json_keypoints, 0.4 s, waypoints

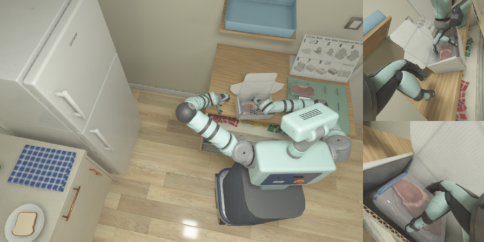R 443 20 922, 0 0 -100, 100 0 0, 81, tips 13 -11 103, 18 92 102, 4 91 105. L 431 230 1016, 11 -13 -98, -63 75 -17, 35, tips 13 -15 104, 18 -63 105, 3 -63 105. Base. Camera -291 491 2250, 44 0 -90, -2 -100 -1
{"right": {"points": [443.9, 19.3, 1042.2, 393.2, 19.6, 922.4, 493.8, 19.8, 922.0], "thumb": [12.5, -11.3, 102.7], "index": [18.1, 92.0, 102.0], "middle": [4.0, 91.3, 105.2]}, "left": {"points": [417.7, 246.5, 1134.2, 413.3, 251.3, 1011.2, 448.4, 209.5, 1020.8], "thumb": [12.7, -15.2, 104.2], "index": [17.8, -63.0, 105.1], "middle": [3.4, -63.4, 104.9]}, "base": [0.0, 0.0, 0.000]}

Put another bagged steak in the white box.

{"right": {"points": [443.6, 18.9, 1041.6, 393.0, 19.1, 921.8, 493.6, 19.2, 921.5], "thumb": [12.7, -12.6, 102.6], "index": [18.1, 93.4, 101.5], "middle": [4.1, 92.5, 104.8]}, "left": {"points": [417.9, 246.4, 1134.1, 413.5, 251.4, 1011.1, 448.5, 209.7, 1020.6], "thumb": [12.7, -14.8, 104.4], "middle": [3.5, -62.6, 104.8]}, "base": [0.0, -0.1, 0.000]}
